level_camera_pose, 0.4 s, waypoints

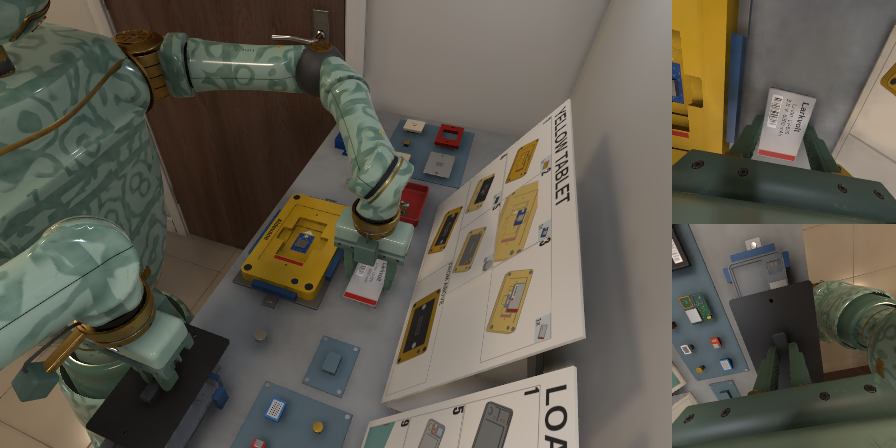R -216 480 229, 0 100 0, -93 0 36, 15. L 52 552 437, -2 100 -1, 93 1 -36, 56. Camera 565, 0 70 71, 100 1 0
R446620307500600500407500536015 L513638359498600499593501464056

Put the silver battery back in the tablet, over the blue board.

R446620307500600500407500536007 L512630360498600499593501464052
